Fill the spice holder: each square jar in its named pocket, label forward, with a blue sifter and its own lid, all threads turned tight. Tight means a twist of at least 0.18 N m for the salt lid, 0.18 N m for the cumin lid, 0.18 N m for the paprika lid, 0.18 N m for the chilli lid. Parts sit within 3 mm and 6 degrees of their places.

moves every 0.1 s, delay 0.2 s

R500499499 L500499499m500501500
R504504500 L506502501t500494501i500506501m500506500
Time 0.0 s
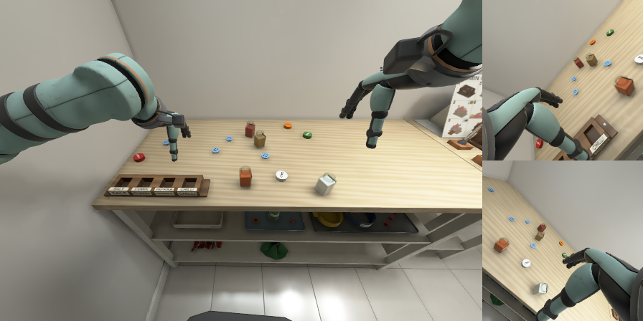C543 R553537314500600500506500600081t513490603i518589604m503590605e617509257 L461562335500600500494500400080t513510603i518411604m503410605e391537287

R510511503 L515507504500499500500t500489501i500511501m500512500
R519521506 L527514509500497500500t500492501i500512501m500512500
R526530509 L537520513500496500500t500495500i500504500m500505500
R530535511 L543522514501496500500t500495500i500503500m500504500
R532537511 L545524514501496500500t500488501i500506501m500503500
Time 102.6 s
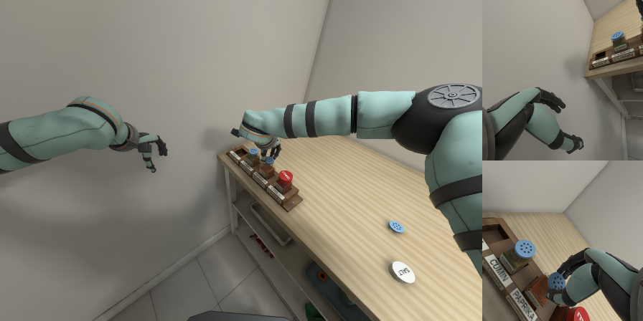C543 R524593355500600500569500572030t514517604i517559605m503559606e567525298 L439578337500600500494500400057t513495605i518426606m503426605e377540269

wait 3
R502499499
L502498499
Rt500515497
hold
hold
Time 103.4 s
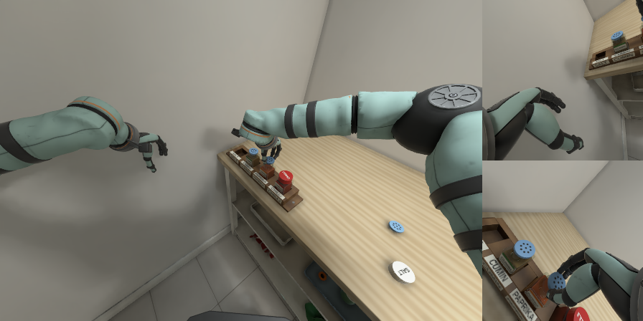C543 R525593355500600500569500572030t514517604i517559605m503559606e567525298 L439578337500600500494500400057t513495605i518426606m503426605e378540269

R501499498500500499500
R500500498500500498500
R499500498
R500501499499499499500
R501502499
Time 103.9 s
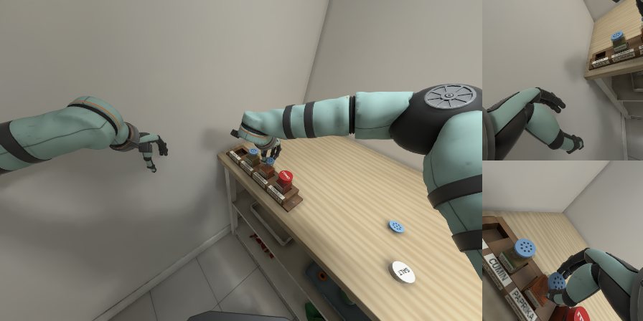C543 R524594355502600500570499572030t513517605i517559605m503559606e566525298 L439578337500600500494500400057t513495605i518426606m503426605e378540269

R501502498500500500500
R501502498
R501502499
R501501499
hold
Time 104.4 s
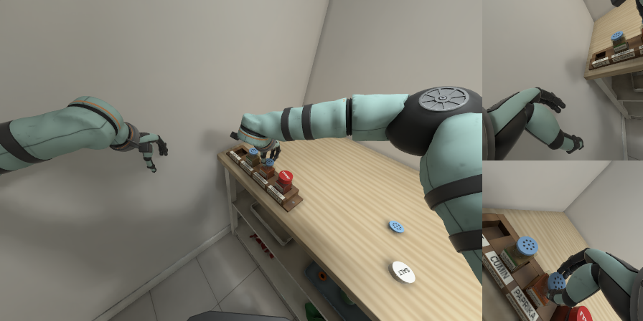C543 R524596355503600499569499572030t513517605i517559605m503559606e566526298 L439578337500600500494500400057t513495605i518426606m503426605e378540269

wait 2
Rt500508499i500495499m500497499
Rt499500500i500499500m500499500
Rt500499500i500501500m500501500
Rt500499500i500502500m500502500
Rt500499500i500503500m500503500
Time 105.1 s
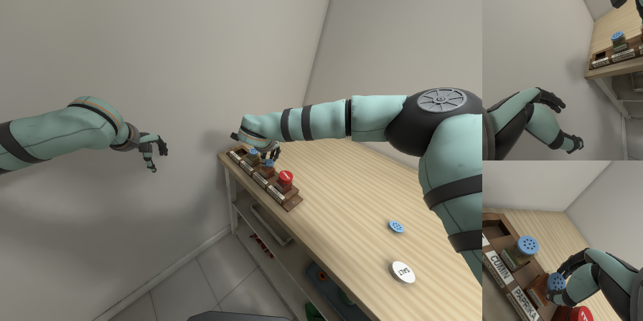C543 R524596355503600499569499572032t513515605i517560606m503560606e566527298 L439578337500600500494500400057t513495605i518426606m503426605e378540269

Rt500498500i500503500m500503500
Rt500492500i500508500m500509500
Rt500494500
Rt500496500
hold
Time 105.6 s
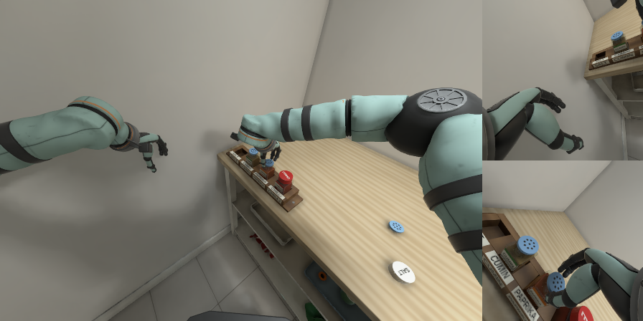C543 R524596355503600499569499572046t513509605i517567606m503568606e566527298 L439578337500600500494500400057t513495605i518426606m503426605e378540269

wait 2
Rm500499500
R501498499
R501491499e503500499
R501479498
R513476495500501500500
R532480491500503500500
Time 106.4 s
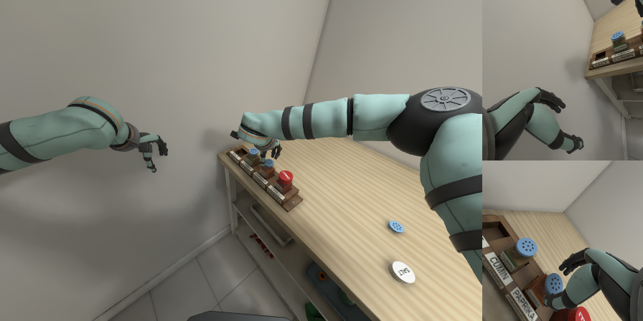C543 R524592355503600499569499572048t513508605i517569606m503569606e566525297 L439578337500600500494500400057t513495605i518426606m503426605e378540269

R546489488500504501500t500495500i500506500m500506500
R554498487500505500500
R557502487500505500500
R556503486500505500500
R556504485500505500500
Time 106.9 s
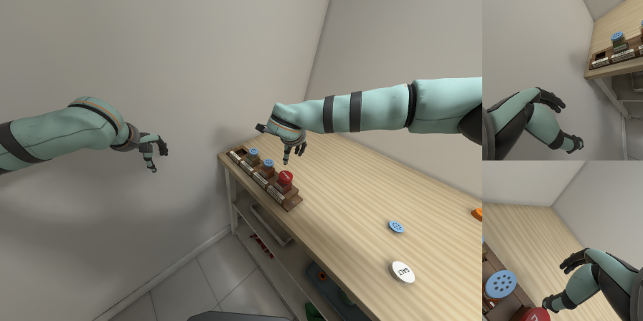C543 R549588350502600500574499567058t513504605i517575606m503575606e587519290 L439578337500600500494500400057t513495605i518426606m503426605e377540270

R556504485500505500500e539505478
R556504486499505499500e537506476
R555503486499505500500
R555503486500506500500
R555504486500505499500
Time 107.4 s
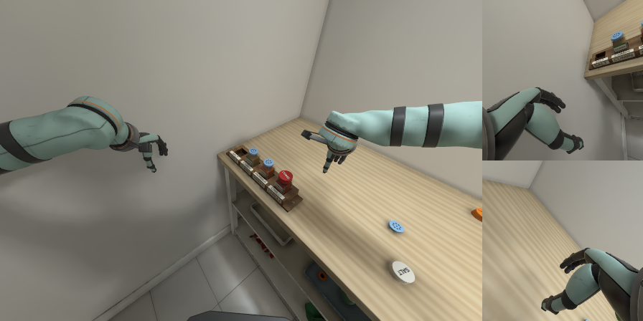C543 R580590342501600499580499560059t513504605i517575606m503575606e609520277 L439578337500600500494500400057t513495605i518426606m503426605e377540269

R555503486500505499500
R554503486500505500500
R554503486500505500500
R555503486500505500500
R555503486501505500500
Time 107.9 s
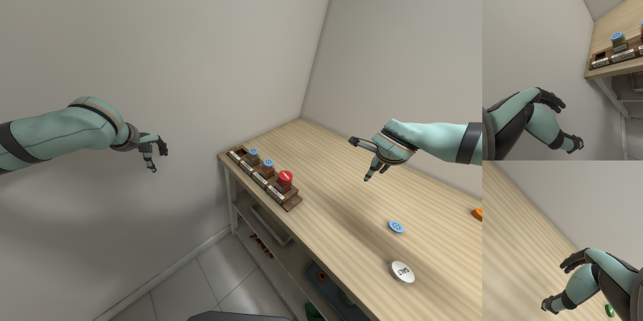C543 R610593335501600499586499552059t513504605i517575606m503575606e622523260 L439578337500600500494500400057t513495605i518426606m503426605e377540270

R554503486501505499500
R554503486500505499500
R554504486500505500500
R554503486500505500500
R554502486501505499500
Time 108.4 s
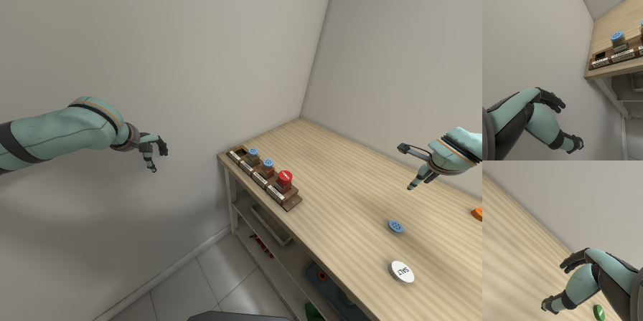C543 R641596328501600499590500543059t513504605i517575606m503575606e629527247 L439578337500600500494500400057t513495605i518426606m503426605e377540270

R554503486501505499500
R554503486500505500500
R554503486500505500500
R553503486501505499500e499505509
R552504486501504499500
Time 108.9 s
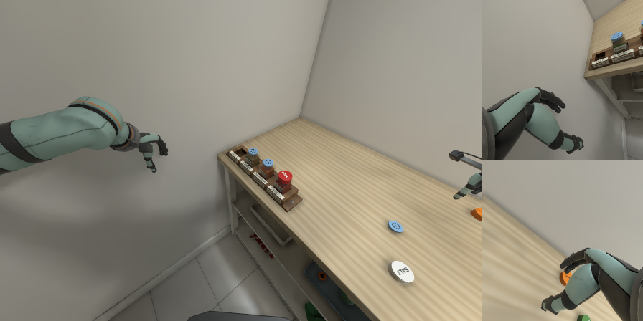C543 R672599321500600499594500534059t513504605i517575606m503575606e631530244 L439578337500600500494500400057t513495605i518426606m503426605e377540270

R550504488501504499500
R537509491500504499500
R519515495500502499500
R506514499
R500507500
